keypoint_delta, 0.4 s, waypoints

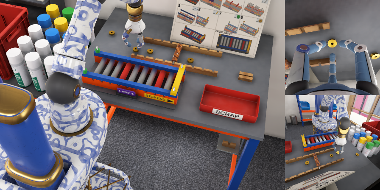R -41 1032 1238, -1 100 0, -55 0 84, 40, tips 0 -28 147, 24 14 147, -24 14 146. Base. Camera 1077, -1 75 66, 100 1 0

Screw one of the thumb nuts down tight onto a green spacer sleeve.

R500529500497500503502500496t500500500i500499500m500500501 B500500500
